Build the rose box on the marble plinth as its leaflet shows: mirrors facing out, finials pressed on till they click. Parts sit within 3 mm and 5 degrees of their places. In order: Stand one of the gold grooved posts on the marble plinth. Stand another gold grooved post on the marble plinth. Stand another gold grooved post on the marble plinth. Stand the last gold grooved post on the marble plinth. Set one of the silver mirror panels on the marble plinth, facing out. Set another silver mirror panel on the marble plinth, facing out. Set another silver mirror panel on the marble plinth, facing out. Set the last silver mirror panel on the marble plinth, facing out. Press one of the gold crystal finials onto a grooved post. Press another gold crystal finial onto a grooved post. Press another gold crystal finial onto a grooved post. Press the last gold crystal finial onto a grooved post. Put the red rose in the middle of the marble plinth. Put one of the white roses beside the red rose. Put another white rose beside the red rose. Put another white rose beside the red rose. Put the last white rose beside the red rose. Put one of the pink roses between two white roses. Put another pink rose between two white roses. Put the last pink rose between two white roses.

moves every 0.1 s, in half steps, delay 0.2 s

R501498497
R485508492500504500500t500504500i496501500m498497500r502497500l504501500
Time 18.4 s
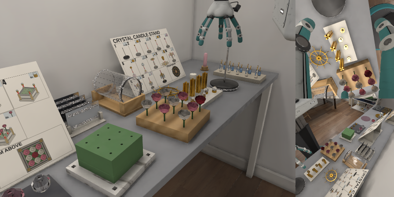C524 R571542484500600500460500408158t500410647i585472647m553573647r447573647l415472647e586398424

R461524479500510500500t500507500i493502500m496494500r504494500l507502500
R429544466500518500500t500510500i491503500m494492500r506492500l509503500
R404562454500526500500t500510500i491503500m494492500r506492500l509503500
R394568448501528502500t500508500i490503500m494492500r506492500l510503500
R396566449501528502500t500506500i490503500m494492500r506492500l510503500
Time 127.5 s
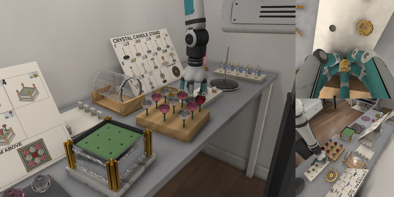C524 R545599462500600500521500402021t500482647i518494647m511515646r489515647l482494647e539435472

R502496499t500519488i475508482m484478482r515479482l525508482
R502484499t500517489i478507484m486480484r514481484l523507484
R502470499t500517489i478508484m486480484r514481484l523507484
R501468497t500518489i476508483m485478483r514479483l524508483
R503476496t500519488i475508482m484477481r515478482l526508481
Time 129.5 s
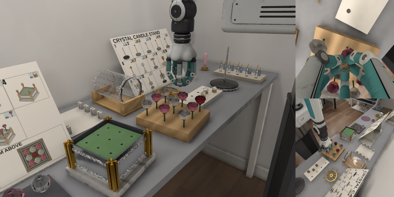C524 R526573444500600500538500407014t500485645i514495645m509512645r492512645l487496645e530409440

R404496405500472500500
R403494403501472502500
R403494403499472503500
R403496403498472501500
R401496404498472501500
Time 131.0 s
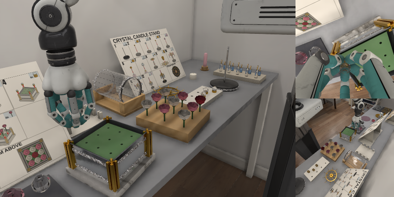C524 R450569369501600500590500457014t500485645i514495645m509512645r492512645l487496645e508424384

R499512498
R503502501t500520487i473509480m484475479r515477481l527509480
R503500501
Rt500521486m484475478r515476480
hold
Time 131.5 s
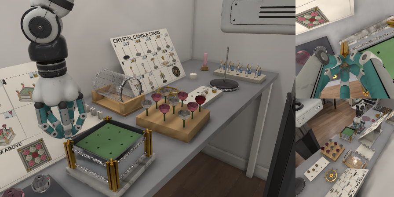C524 R446574366500600500591500459014t500486645i514495645m509512645r492512645l487496645e506429382

hold
hold
R504496503
hold
R504496503
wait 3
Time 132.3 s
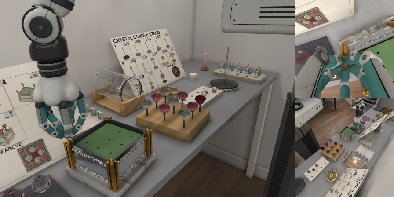C524 R446574367500600500591500459014t500486645i514495645m508512645r492512645l487496645e506429383

R503510501
R503520501
R503520501
R503516501
R503516501
R503514501
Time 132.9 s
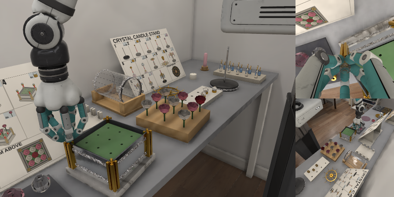C524 R446577367500600500591500459014t500486645i514495645m508512645r492512645l487496645e504432382

R505504502
R505498502
R503494501
R503488501
hold
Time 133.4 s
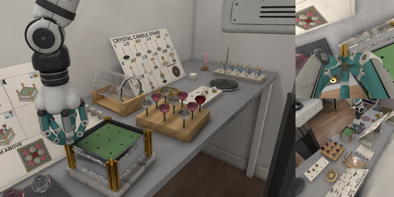C524 R446579367499600500591500459013t500486645i514495645m508512645r492512645l487495645e504433382

hold
R503496501
hold
Rt500516490i479507486m488480485r511481486l521507486
R503502501t500506497i492502496m496493496r504493496l507503496
R503506501t500499500i500500501m500500501r500501500l500501500
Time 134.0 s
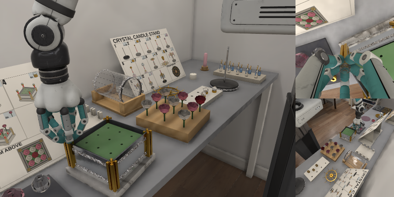C524 R446578367500600500591500459013t500486645i514495645m508512645r492512645l487495645e504432382

R503504501i501500500m500501500l500500499
R503500501t500500499m500500499r500500499l500500499
Rt500500499i500500499m500500499r500500499l500500499
Rt500498499i502499499m502502499r499502499l498499499
Rt500493500i507498500m504505500r496505500l493497500
Rt500491501i508497500m506507501r495507501l491497501
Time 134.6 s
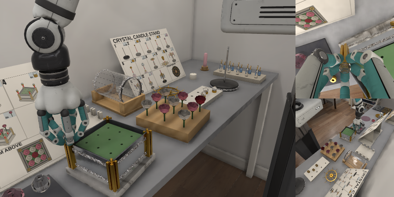C524 R446579367500600500591500459018t500483645i516495646m510514645r490514645l484495645e504433382

Rt500494501i506498501m504505501r496505501l493498501
Rt500498501m502502501r498502501l497499501
R503494501i501500501
R503468501t500500501
R504440503
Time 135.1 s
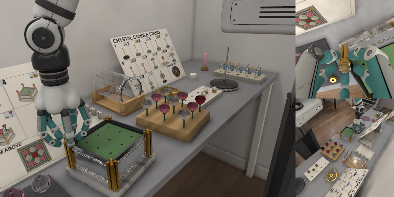C524 R446579367500600500591500459034t500475646i524492646m515521646r486520646l476492646e504433382

R511434508500504500500
R520448517500510500500
R538472537500522500500
R560490558499534498500
R580502576499544498500
